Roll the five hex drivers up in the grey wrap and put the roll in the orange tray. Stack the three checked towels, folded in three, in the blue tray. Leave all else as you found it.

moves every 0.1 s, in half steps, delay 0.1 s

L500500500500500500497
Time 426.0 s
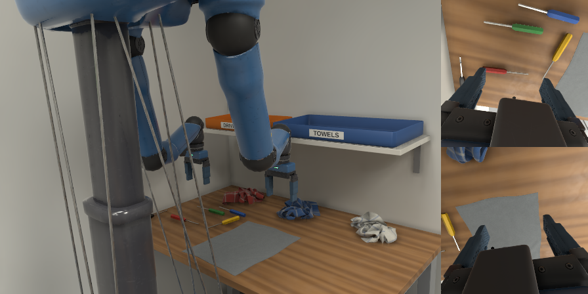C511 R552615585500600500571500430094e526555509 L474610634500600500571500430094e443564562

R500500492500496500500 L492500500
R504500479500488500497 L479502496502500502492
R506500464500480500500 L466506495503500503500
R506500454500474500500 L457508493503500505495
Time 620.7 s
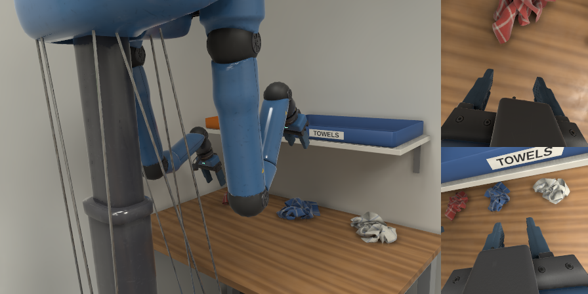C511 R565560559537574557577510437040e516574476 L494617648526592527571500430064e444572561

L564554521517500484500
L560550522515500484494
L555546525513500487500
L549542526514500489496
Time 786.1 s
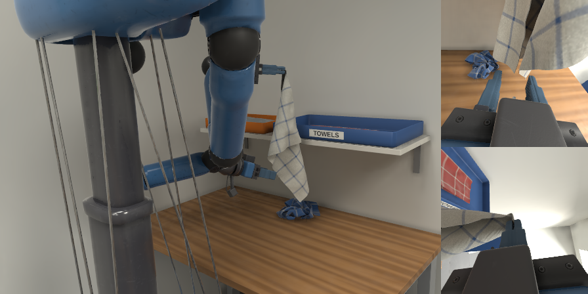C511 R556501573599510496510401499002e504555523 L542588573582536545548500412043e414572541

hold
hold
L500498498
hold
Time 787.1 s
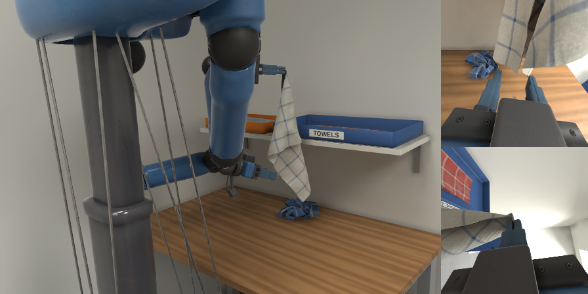C511 R556501573599510496510401499002e504555523 L542588572582536545548500412043e414572541

L512508510500494502490
L518514515498492502500
L522516518498492502500
L525516519498494502500
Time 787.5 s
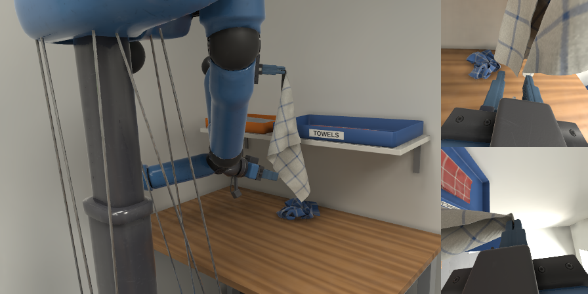C511 R556501573599510496510401499002e504555523 L545590575579537548552500414033e418573541

L524514517
L521510512500498500500
L514506509
L507502505
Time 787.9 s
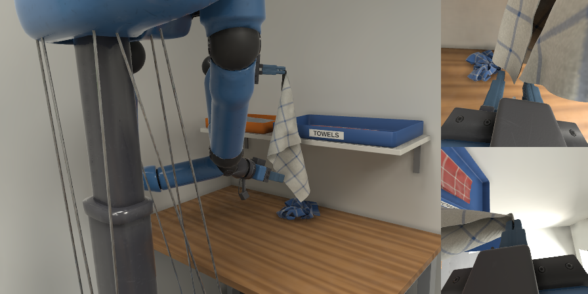C511 R556501573599510496510401499002e504555523 L550593578578538550554500416033e424574541

hold
hold
hold
hold
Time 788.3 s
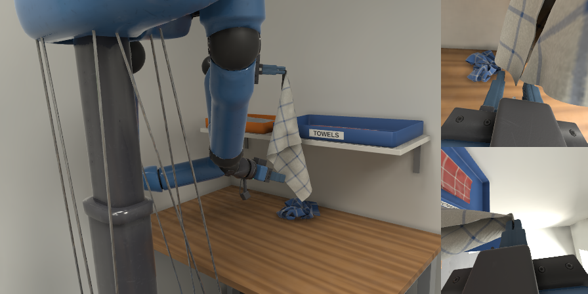C511 R556501573599510496510401499002e504555523 L551593579578538550554500416033e425574541

hold
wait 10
L500500500500500500467
hold
hold
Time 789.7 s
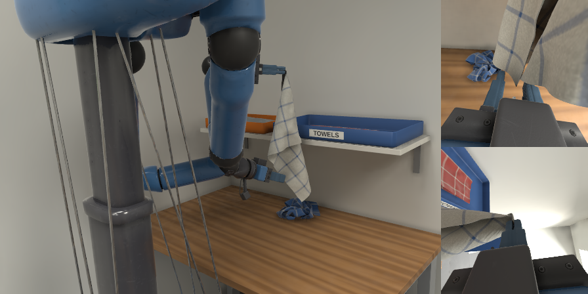C511 R556501573599510496510401499002e504555523 L551593579578538550554500416033e425574541

hold
hold
hold
hold
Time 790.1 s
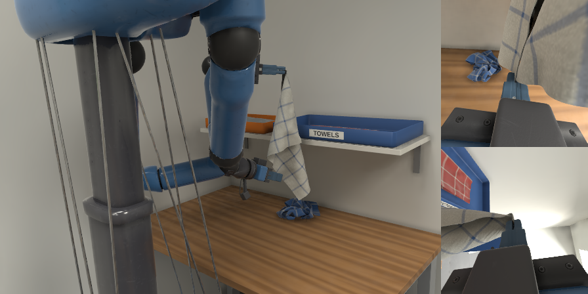C511 R556501573599510496510401499002e504555523 L551593579578538550554500416003e425574541

hold
hold
hold
hold
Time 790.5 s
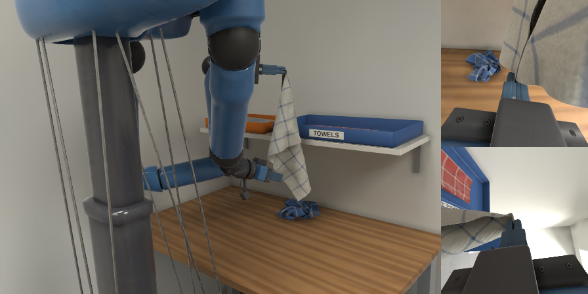C511 R556501573599510496510401499002e504555523 L551593579578538550554500416003e425574541

hold
hold
hold
hold
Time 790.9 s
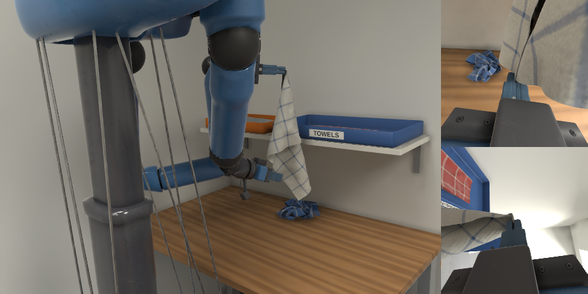C511 R556501573599510496510401499002e504555523 L551593579578538550554500416003e425574541

hold
L488496503500504502500
L477492507501510504500
L468488511501514506500
L462484514502518508500
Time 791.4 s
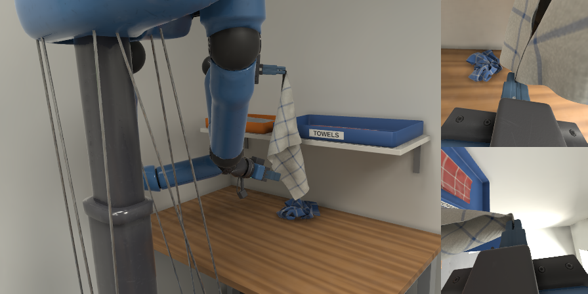C511 R556501573599510496510401499002e504555523 L547592580579539546550501413003e421573540

L458484515502518510500
L460484513502518510500
L467488509502516508500
L477490507501510504500
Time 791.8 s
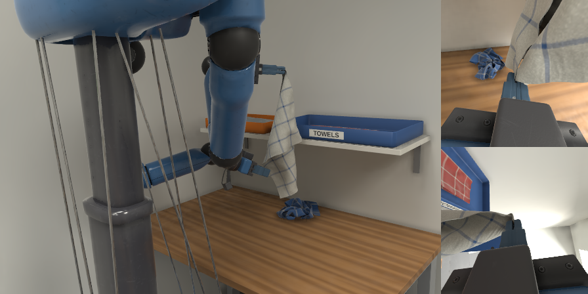C511 R556501573599510496510401499002e504555523 L539589583582544537539505408003e416572536

L489494505500506502500
hold
hold
hold
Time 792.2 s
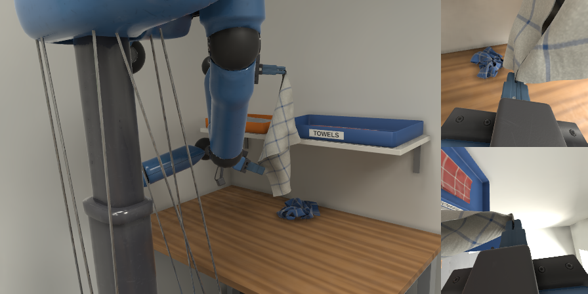C511 R556501573599510496510401499002e504555523 L536588584583545533534506406003e415572534

hold
hold
hold
hold
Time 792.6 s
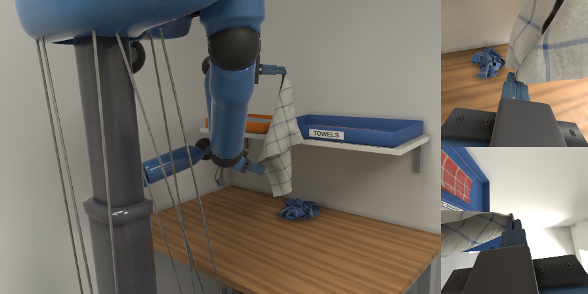C511 R556501573599510496510401499002e504555523 L536588584583545533534506406003e415572534

hold
hold
hold
hold
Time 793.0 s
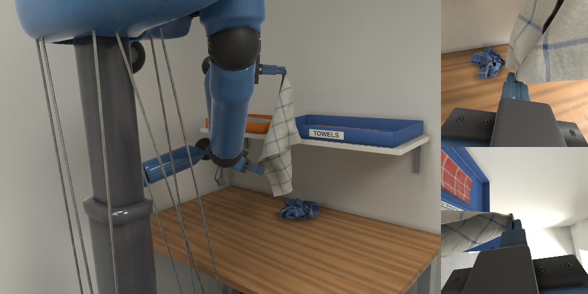C511 R556501573599510496510401499002e504555523 L536588584583545533534506406003e415572534

hold
hold
hold
hold
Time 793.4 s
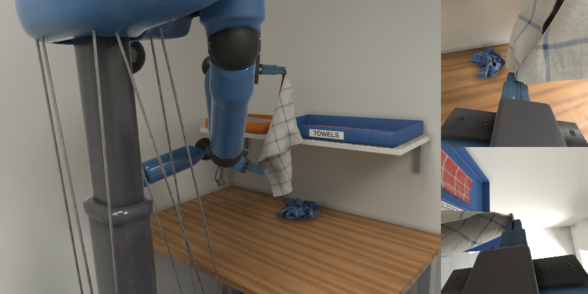C511 R556501573599510496510401499002e504555523 L536588584583545533534506406003e415572534

hold
hold
hold
hold
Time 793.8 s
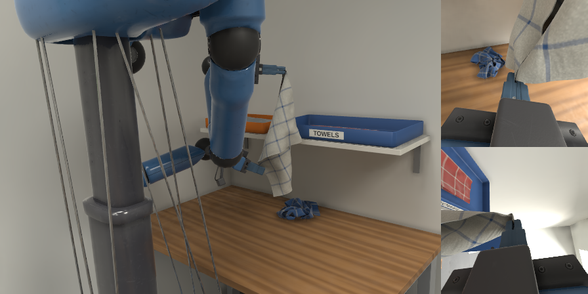C511 R556501573599510496510401499002e504555523 L536588584583545533534506406003e415572534

L519508492500494498500
L540516485499488496500
L555520480498484492500
L557520479498480490500
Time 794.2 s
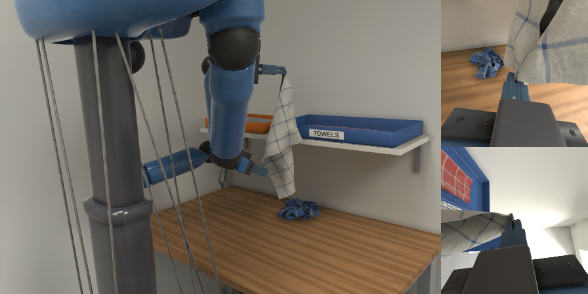C511 R556501573599510496510401499002e504555523 L541590582582544536538505408003e417572537

L544514484499478488500
L526508490499480488523
L511502495500488492500
L502500500501494496500
